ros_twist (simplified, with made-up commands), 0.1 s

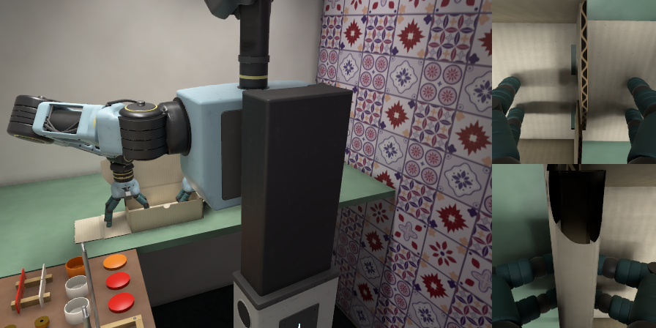R 423 2 -2, 0 0 -100, 9 100 0, 5, tips 19 -11 108, 19 11 107, -19 11 107, -19 -11 107. L 445 223 19, 0 0 -100, 9 100 0, 109, tips 19 62 131, 19 -63 131, -19 -65 131, -19 66 130. Base. Camera -605 391 607, 81 -46 -37, -49 -87 1

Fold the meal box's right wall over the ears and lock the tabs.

right_twist: {linear: {x: 0.000, y: 0.004, z: 0.061}, angular: {x: -0.06, y: 0.00, z: 0.01}}
right_gripper: {position: 0.008}
right_thumb: {thumb_x: 0.000, thumb_y: -0.022, thumb_z: 0.000}
right_index: {index_x: 0.000, index_y: 0.021, index_z: 0.002}
right_middle: {middle_x: 0.000, middle_y: 0.021, middle_z: 0.001}
right_ring: {ring_x: 0.000, ring_y: -0.021, ring_z: 0.001}
left_twist: {linear: {x: 0.008, y: 0.009, z: 0.080}, angular: {x: 0.00, y: 0.00, z: 0.00}}
left_gripper: {position: 0.087}
left_thumb: {thumb_x: 0.002, thumb_y: -0.025, thumb_z: 0.003}
left_index: {index_x: 0.000, index_y: 0.023, index_z: 0.000}
left_middle: {middle_x: 0.000, middle_y: 0.023, middle_z: 0.000}
left_ring: {ring_x: 0.000, ring_y: -0.023, ring_z: 0.002}
cmd_vel: {linear: {x: 0.000, y: 0.000}, angular: {z: 0.00}}
